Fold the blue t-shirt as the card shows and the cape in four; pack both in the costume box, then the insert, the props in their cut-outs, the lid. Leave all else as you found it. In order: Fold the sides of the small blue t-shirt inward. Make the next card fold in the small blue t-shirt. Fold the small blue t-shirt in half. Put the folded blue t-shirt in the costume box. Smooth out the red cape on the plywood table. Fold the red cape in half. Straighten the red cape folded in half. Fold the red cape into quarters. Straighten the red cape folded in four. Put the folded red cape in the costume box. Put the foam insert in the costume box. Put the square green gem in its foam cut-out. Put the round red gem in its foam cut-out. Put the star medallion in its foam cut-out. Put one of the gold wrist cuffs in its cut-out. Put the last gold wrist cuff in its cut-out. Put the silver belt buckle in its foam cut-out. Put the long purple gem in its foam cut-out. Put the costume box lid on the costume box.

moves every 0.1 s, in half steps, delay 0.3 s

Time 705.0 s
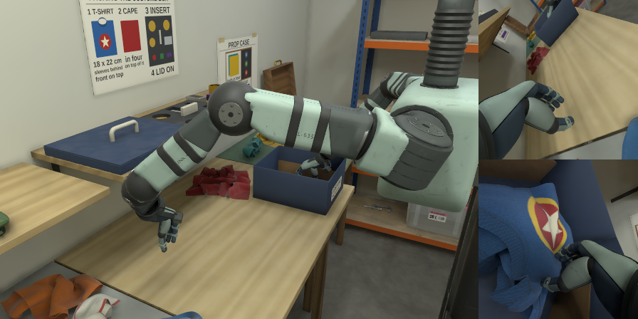C523 R571672588509598515413500549049t513514606i518573606m504576606r489575602e630568555 L456638436498600492476491403030t513482604i517439606m504439605r489439603e498545399

R502500500i500498500
Rt500499500
Ri500498500m500498500r500498500
hold
R502498498
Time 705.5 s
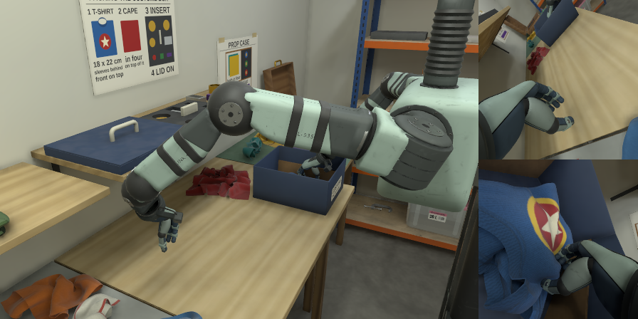C523 R572672589509598515413500549044t513513604i518570605m503570606r489565602e630568555 L456638436498600492476491403030t513482604i517439606m504439605r489439603e498545399

R502496498
R502490498
R502480498
R500470500
R498462498t500501500r500499500
R495452497
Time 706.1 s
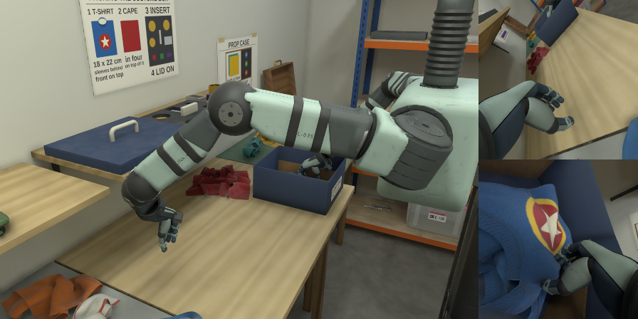C523 R572671589509598515413500549044t513512604i517568605m503568606r489563602e631568555 L456638436498600491476491403030t513482604i517439606m504439605r489439603e498545399

R495444495496500501500t500496500i500503500m500503500r500508500
R493438495494500499500t500492500i500506500m500506500r500511500
R488436492491500498500t500489500i500509500m500509500r500512500
R485438487491500496500t500489500i500510500m500510500r500512500
R482440483491500496500
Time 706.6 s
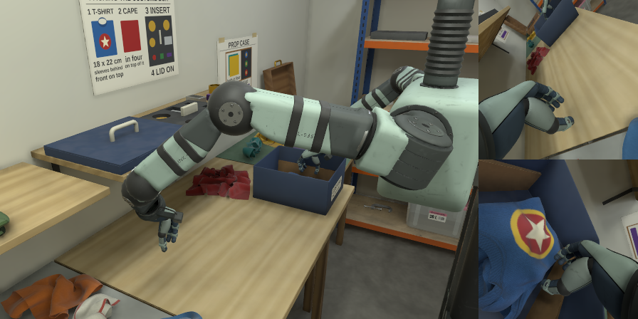C523 R571659589509599513413501549046t513511604i517569606m503569606r489566602e638563554 L456638436498600491476491403030t513482604i517439606m504439605r489439603e498545399

R480442482491500498500t500504500i500498500m500497500r500497500
R482446479491500498500t500511500i500492500m500491500r500490500
R481450477491500498500t500512500i500489500m500489500r500489500
R480456471491500498500t500511500i500490500m500489500r500490500
R477458468493500497500t500504500i500490500m500494500r500495500
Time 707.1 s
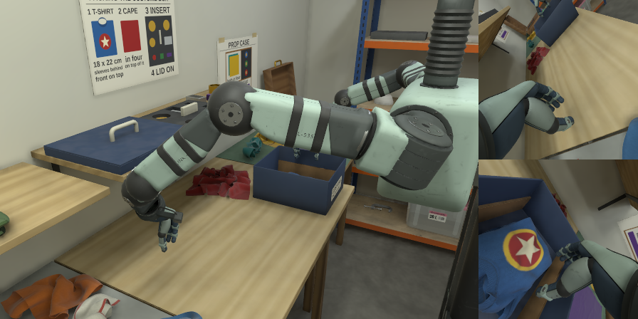C523 R565642584511599504413508548058t513504605i517575606m503575606r489574603e641558554 L456638436498600491476491403030t513482604i517439606m504439605r489439603e498546399

R474460464493502497500t500503500i500496500m500494500r500495500e475488505
R473462458493502497500t500503500i500496500r500496500e474484503
R472466455493500497500e472482504
R470466453496500499500i500497499m500498499e468478502
R472472453496500499500t500508499i500494499m500497499
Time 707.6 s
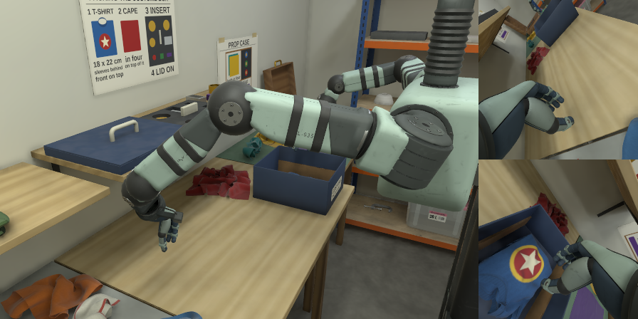C523 R560632577513599498414513549038t513513605i517564606m503564606r489564603e638555554 L456638436498600491476491403030t513482604i517439606m504439605r489439603e498545399

R475478456494500499500t500501500i501500500m500500499
R478482464494500499500i500501500m500501500
R484488471
R490492480498500498500
R495494487
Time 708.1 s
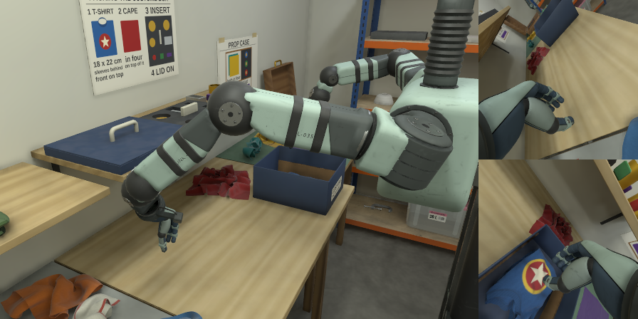C523 R551624564515599492414517548030t513518604i518560605m503561605r489562603e630549554 L456638436498600492476491403030t513482604i517439606m504439605r489439603e498545399

R498496492
hold
hold
hold
hold
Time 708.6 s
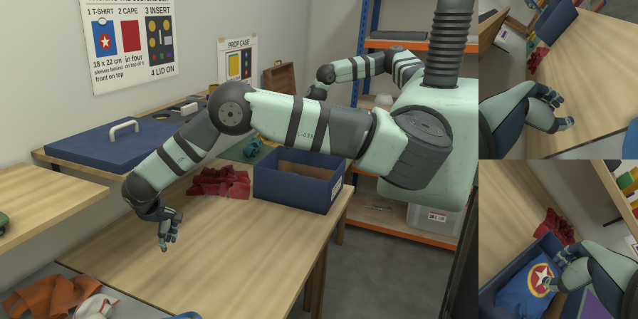C523 R549623561515598491414518548032t513517605i517561605m503562605r489562603e627547554 L456638436498600492476491403030t513482604i517439606m504439605r489439603e498545399

R502498500
hold
R502498500
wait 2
R498498492502502500500 L504498497t500501500i500499500m500499500r500499500
R493498485502504500500 L505496497500498500500
R483498475504506499500 L509492496502494500500
R474500462504508499500 L513490495502492500500
R465500448506512499500 L517486493502490500500
